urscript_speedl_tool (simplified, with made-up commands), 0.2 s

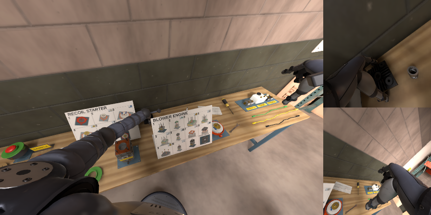R 422 212 307, 14 87 48, 23 -50 84, 70, tips 15 -13 123, 15 101 125, 6 43 74, -10 40 66, -22 39 59. L -115 759 588, 5 100 2, 25 0 -97, 96, tips 15 12 123, 24 -106 124, 7 -107 125, -10 -40 66, -21 -39 60. Base. Camera 1626, 0 72 69, 100 0 0

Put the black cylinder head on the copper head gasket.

right: speedl(in_tool([0.000, 0.000, 0.000, 0.00, 0.00, 0.00]), a=5)
right: rq_move(70)
right: set_thumb([0.000, 0.000, 0.000])
right: set_index([0.000, 0.000, 0.000])
right: set_middle([0.000, 0.000, 0.000])
right: set_ring([0.000, 0.000, 0.000])
right: set_little([0.000, 0.000, 0.000])
left: speedl(in_tool([0.000, 0.000, 0.000, 0.00, 0.00, 0.00]), a=5)
left: rq_move(1)
left: set_thumb([0.000, -0.020, 0.005])
left: set_index([0.004, 0.016, 0.005])
left: set_middle([0.000, 0.010, 0.000])
left: set_ring([0.000, 0.000, 0.000])
left: set_little([0.000, 0.000, 0.000])
set_base([0.000, 0.000, 0.00])
